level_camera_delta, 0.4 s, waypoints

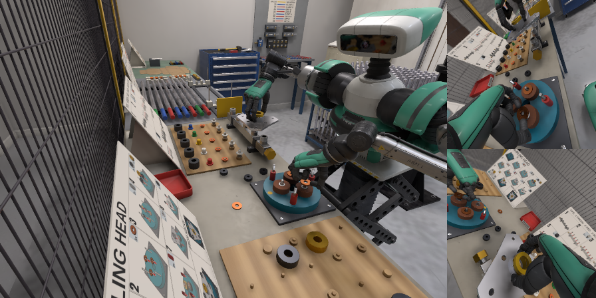R 134 324 846, 0 100 -1, -71 0 -71, 39, tips 15 20 124, 23 73 125, 6 74 125, -10 43 55, -22 42 51. L 241 417 551, 0 100 0, 75 0 -66, 13, tips 17 -27 106, 17 -67 107, 6 -44 66, -10 -41 59, -22 -41 53. Base. Camera 480, 1 48 88, 100 -1 0

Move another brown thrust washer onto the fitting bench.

R500499500500500500485t503534489i499482495m499482494r500500500l500500500 L464474488500493500497t500498499i500502499m500500502r500500501l501501501 B500500500
